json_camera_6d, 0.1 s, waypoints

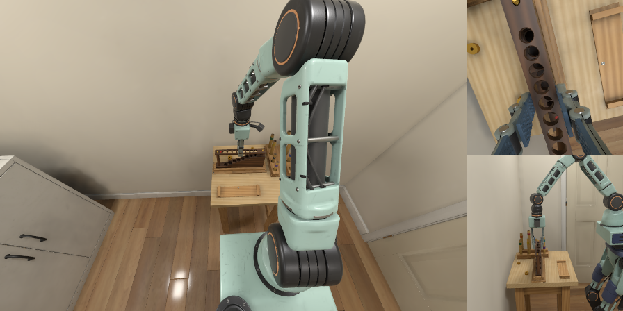R 33 -28 786, 0 62 79, 4 79 -62, 31. Base. Camera 760, 0 -62 -78
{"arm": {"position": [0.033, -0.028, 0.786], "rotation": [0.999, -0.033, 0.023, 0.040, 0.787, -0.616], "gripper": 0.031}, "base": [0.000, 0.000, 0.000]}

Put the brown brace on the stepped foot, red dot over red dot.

{"arm": {"position": [0.033, -0.027, 0.788], "rotation": [0.999, -0.040, 0.023, 0.046, 0.787, -0.615], "gripper": 0.024}, "base": [0.000, 0.000, 0.000]}
